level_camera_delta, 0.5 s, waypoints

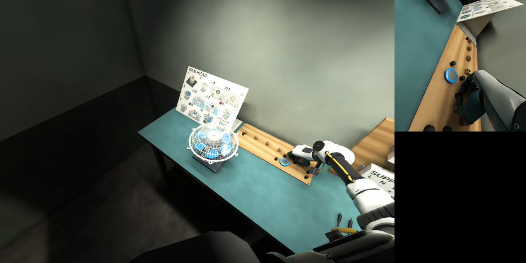R 498 704 458, 17 98 11, -58 0 82, 1, tips 18 34 106, 18 57 108, 7 44 66, -10 40 59, -22 40 54. Base. Head -15 46. Camera 708, 0 72 69, 100 0 0

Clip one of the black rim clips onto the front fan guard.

R446437520501500500499t500506498i501493497m500501497r500501497l500502497 B500500500 E500500
